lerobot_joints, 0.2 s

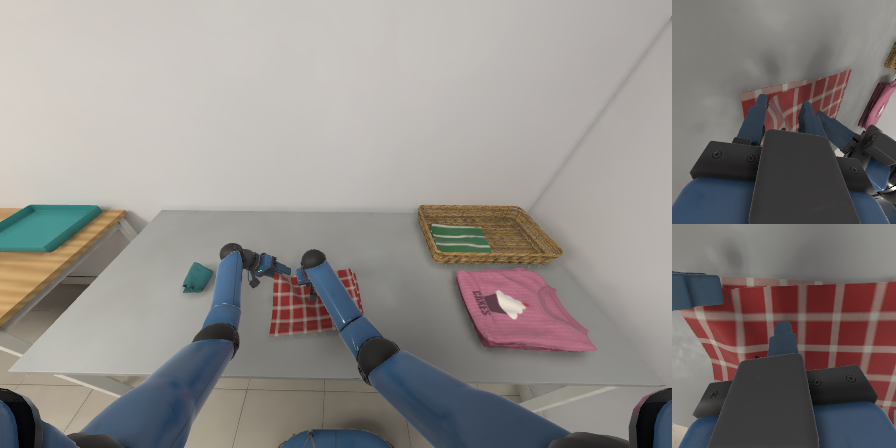R joints -31 33 65 0 -78 12, 613 108 843, 28 18 -94, 33 -94 -7, 0. L joints 15 34 55 42 -89 -14, 653 213 845, 17 -64 -75, -4 -76 65, 44. Torso joints 668. Base. Head 0 42. Camera 114 0 1601, 74 0 -67, 0 -100 0
{"right_j1.pos": -31.2, "right_j2.pos": 33.0, "right_j3.pos": 64.6, "right_j4.pos": 0.1, "right_j5.pos": -78.1, "right_j6.pos": 12.4, "right_grip.pos": 0, "left_j1.pos": 14.7, "left_j2.pos": 34.2, "left_j3.pos": 55.2, "left_j4.pos": 41.7, "left_j5.pos": -89.1, "left_j6.pos": -13.8, "left_grip.pos": 47, "t1.pos": 667.9, "forward.pos": 0.0, "left.pos": 0.0, "turn_left.pos": 0.0, "pan.pos": 0.0, "tilt.pos": 42.0}

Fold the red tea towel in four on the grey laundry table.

{"right_j1.pos": -32.1, "right_j2.pos": 33.0, "right_j3.pos": 63.7, "right_j4.pos": 0.4, "right_j5.pos": -76.9, "right_j6.pos": 12.9, "right_grip.pos": 0, "left_j1.pos": 14.5, "left_j2.pos": 34.2, "left_j3.pos": 54.8, "left_j4.pos": 41.5, "left_j5.pos": -88.8, "left_j6.pos": -13.6, "left_grip.pos": 47, "t1.pos": 667.9, "forward.pos": 0.0, "left.pos": -0.1, "turn_left.pos": 0.0, "pan.pos": 0.0, "tilt.pos": 42.2}
